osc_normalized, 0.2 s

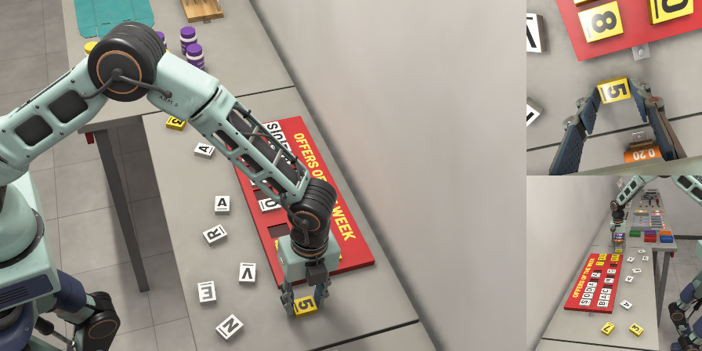R 516 -276 32, 0 -1 -100, 99 -12 0, 49. Base. Camera 208 -770 1007, 28 62 -73, 91 -41 0

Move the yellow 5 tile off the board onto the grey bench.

[0.000, 0.000, 0.000, 0.000, 0.000, 0.000, 0.19, 0.000, 0.000, 0.000]
